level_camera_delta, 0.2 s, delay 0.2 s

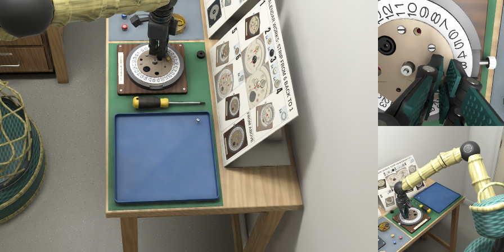R -2 1341 1103, -2 100 0, 23 1 97, 8. Camera 1396, 6 85 53, 100 -7 0

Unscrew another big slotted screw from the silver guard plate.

R501500494501457500515
